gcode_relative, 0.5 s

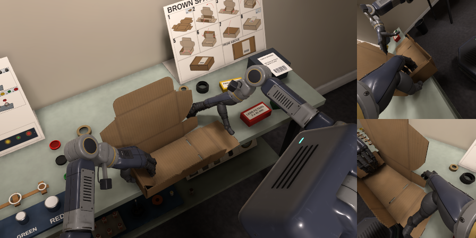R 555 -180 849, -37 47 -80, 90 41 -17, 96, tips 16 -36 106, 21 130 107, 4 131 108, -12 131 105, -31 125 84. L 512 99 830, -1 -7 -100, 12 99 -7, 42, tips 15 -28 123, 20 -86 125, 4 -84 125, -13 -79 122, -27 -80 109. Base. Camera -47 258 1758, 57 -31 -76, -50 -87 -2

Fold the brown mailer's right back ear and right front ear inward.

T1 G91 G1 X-33.6 Y13.7 Z-2.1 A0.3 B-0.4 C-7.1 S96.0
T2 G91 G1 X0.0 Y0.0 Z0.0 A0.0 B0.0 C0.0 S27.0
T2 M100 (thumb) 1.0 -0.7 0.5
